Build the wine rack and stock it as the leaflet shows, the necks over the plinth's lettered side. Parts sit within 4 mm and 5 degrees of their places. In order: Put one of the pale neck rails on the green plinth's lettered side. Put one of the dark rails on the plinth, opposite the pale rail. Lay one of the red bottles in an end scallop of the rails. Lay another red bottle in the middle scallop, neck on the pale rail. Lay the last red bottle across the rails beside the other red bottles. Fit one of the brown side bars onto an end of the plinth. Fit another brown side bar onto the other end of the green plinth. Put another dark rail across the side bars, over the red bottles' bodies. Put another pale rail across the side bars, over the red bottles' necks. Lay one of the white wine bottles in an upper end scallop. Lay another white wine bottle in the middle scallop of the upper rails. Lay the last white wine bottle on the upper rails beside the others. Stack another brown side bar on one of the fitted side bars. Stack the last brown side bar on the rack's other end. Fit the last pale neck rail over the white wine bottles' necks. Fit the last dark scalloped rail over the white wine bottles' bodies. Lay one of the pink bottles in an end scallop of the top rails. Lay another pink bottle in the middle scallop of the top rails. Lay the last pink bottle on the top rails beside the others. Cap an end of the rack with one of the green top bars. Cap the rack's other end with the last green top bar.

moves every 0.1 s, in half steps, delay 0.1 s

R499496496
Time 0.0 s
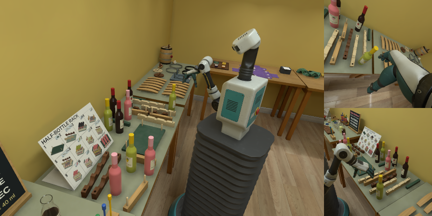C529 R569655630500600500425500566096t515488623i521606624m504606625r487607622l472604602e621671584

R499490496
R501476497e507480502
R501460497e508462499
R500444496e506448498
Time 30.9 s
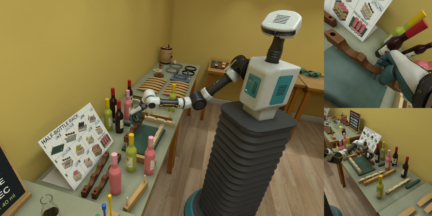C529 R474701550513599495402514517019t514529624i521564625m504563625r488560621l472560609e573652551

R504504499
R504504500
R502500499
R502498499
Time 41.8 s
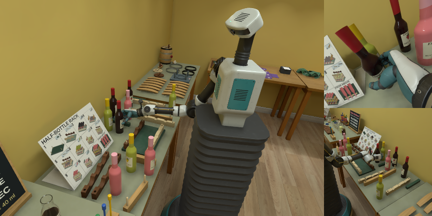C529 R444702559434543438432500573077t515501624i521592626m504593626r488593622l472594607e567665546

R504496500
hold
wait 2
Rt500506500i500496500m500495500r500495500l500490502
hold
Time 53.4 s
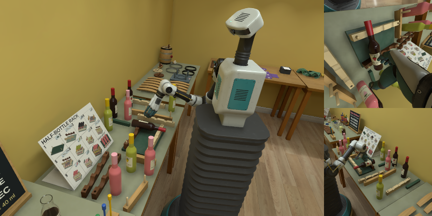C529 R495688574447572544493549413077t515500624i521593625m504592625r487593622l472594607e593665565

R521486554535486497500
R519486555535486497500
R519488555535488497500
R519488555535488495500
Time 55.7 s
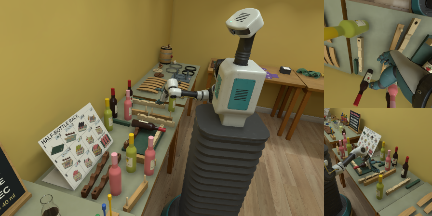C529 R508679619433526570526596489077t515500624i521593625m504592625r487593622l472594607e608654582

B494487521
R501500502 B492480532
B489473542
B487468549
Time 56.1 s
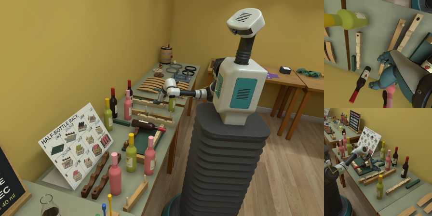C529 R502679618428526565527596491077t515500624i521593625m504592625r487593622l472594607e605654587

B486465555
B486463558
B486464557
B487465556
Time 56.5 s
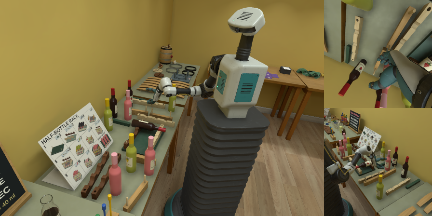C529 R489679616419526552528596495077t515500624i521593625m504592625r487593622l472594607e596654601

B488468551
B489472544
B491478535
B493484526
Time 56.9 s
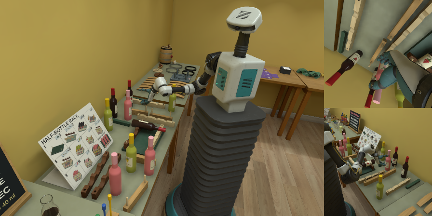C529 R477679612412526540528596499077t515500624i521593625m504592625r487593622l472594607e584655613

B496491515
hold
hold
hold
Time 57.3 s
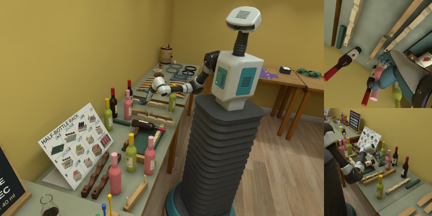C529 R474679610411526536528596500077t515500624i521593625m504592625r487593622l472594607e580655616

hold
hold
hold
hold
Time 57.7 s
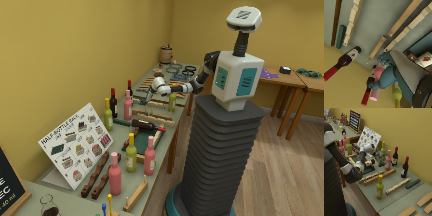C529 R474679610411526537528596500077t515500624i521593625m504592625r487593622l472594607e580654617

hold
hold
R499500515515494499500
R497504537528488496500
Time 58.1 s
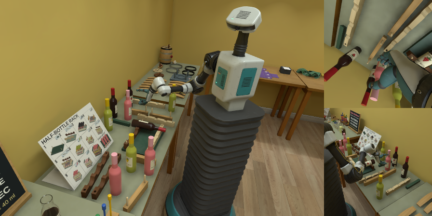C529 R474679610410526536528596501077t515500624i521593625m504592625r487593622l472594607e580654617

R498508546536486495500
R498506544536486495500
R499506543536486495500
R499506541536486495500
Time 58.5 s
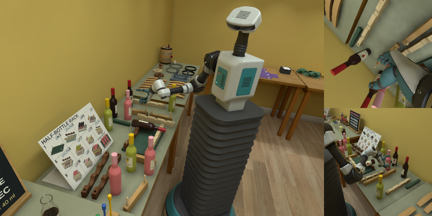C529 R473680620408520533530591528077t515500624i521593625m504592625r487593622l472594607e582653619

R498506539536486495500
R500508539536486493500
R501510540536488493500
R500512539534488493500
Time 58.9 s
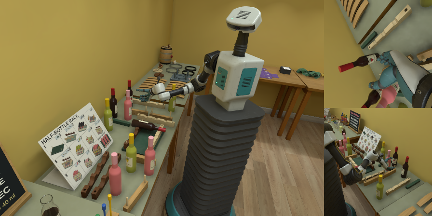C529 R473682629405516528530579554077t515500624i521593625m504592625r487593622l472594607e584652621

R501512536533486492500
R501510536535486491500
R501510536535486491500
R502512533535486491500
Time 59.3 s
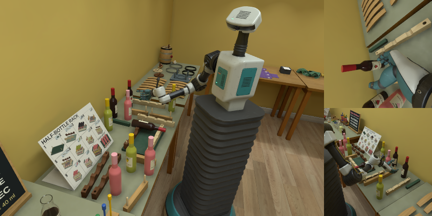C529 R473685637404516522527560575077t515500624i521593625m504592625r487593622l472594607e586651622

R501512532534486489500
R500510532534488489500
R499508530534488489500
R498506529534486489500
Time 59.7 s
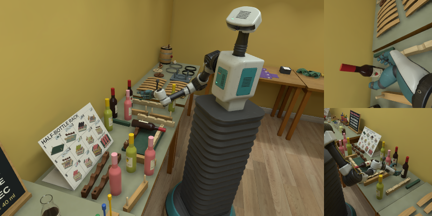C529 R473688645403518517523537590077t515500624i521593625m504592625r487593622l472594607e587650623

R499506524534486487500
R499506520534486487500
R497504514532484488500
R495502510528484489500
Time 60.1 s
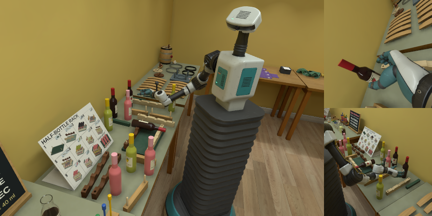C529 R472691650403523512515511598077t515500624i521593625m504592625r487593622l472594607e586649624

R497500503519490493500
hold
R499496498
hold
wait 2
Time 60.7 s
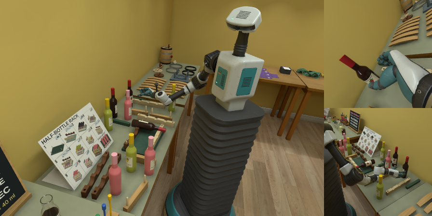C529 R472691651404526509509500600077t515500624i521593625m504592625r487593622l472594607e586648625

R499496498
R499494498
hold
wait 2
R468514500501500502500
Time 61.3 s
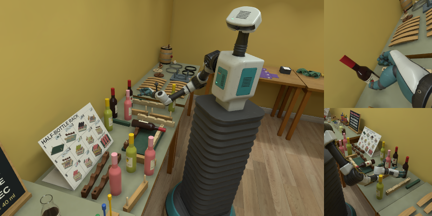C529 R472691651404526509509500600077t515500624i521593625m504592625r487593622l472594607e586648625

R439532502
R423538502
R428534502
R441528501
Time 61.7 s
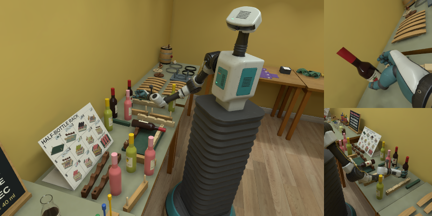C529 R459697652404525509509500600077t515500624i521593625m504592625r487593622l472594607e576654617

R456522502
R468512501
R480506499
R491502499
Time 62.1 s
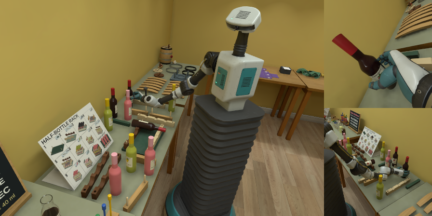C529 R450702652404525509509500600077t515500624i521593625m504592625r487593622l472594607e561655608

hold
hold
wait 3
R503494497
hold
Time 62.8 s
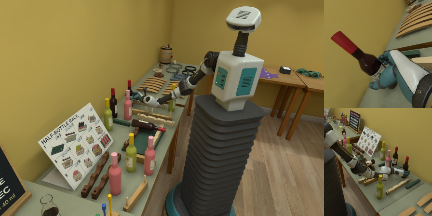C529 R449703652404525509509500600077t515500624i521593625m504592625r487593622l472594607e559654607

R504494499
hold
hold
Rt500505500i500495500m500495500r500496500l500496502
hold
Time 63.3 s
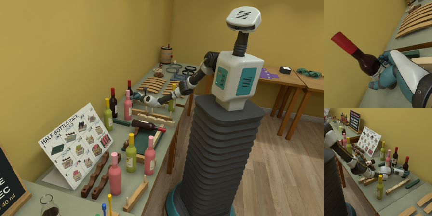C529 R450703653404525509509500600077t515500624i521593625m504592625r487593622l472594607e560654607

Rt500505500m500495500r500496500
Rt500504500i500495500m500495500r500495500l501494501
Rt500504500m500495500
Rt500504500i500495500m500495500r500495500l500495500
